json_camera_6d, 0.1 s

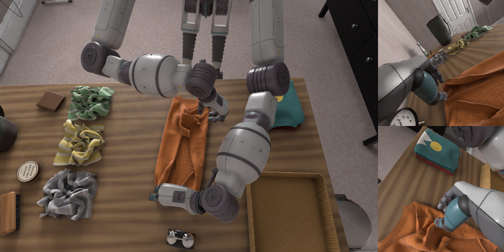R 74 -53 875, -34 31 89, 92 32 24, 28, tips 22 34 153, 30 82 154, 6 83 154. L -78 252 762, -26 36 90, 96 19 20, 29, tips 21 -33 153, 30 -83 154, 6 -83 154. Base. Camera 1641, -6 -41 -91
{"right": {"position": [0.074, -0.053, 0.875], "rotation": [0.209, -0.895, 0.394, 0.916, 0.321, 0.242], "gripper": 0.028, "thumb": [0.022, 0.034, 0.153], "index": [0.030, 0.082, 0.154], "middle": [0.006, 0.083, 0.154]}, "left": {"position": [-0.078, 0.252, 0.762], "rotation": [0.102, -0.913, 0.395, 0.961, 0.193, 0.198], "gripper": 0.029, "thumb": [0.021, -0.033, 0.153], "index": [0.030, -0.083, 0.154], "middle": [0.006, -0.083, 0.154]}, "base": [0.000, 0.000, 0.000]}

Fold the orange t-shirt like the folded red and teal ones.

{"right": {"position": [0.073, -0.056, 0.867], "rotation": [0.219, -0.894, 0.390, 0.931, 0.311, 0.191], "gripper": 0.029, "thumb": [0.022, 0.033, 0.153], "index": [0.030, 0.083, 0.154], "middle": [0.006, 0.082, 0.154]}, "left": {"position": [-0.076, 0.249, 0.753], "rotation": [0.089, -0.912, 0.399, 0.974, 0.165, 0.159], "gripper": 0.029, "thumb": [0.021, -0.033, 0.153], "index": [0.030, -0.083, 0.154], "middle": [0.006, -0.083, 0.154]}, "base": [0.000, 0.000, 0.000]}
